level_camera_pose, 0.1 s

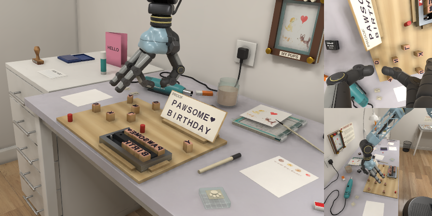R 2 311 926, -1 100 -1, -92 -1 -39, 18, tips 0 -22 158, 30 125 157, 0 19 160, -30 124 157. Base. Camera 399, 2 38 92, 100 -5 0
R501578481499600499408499461018t500500500i500500500m500500500r500500500 B500500500

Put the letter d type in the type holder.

R501584484500600500411500454018r500499500
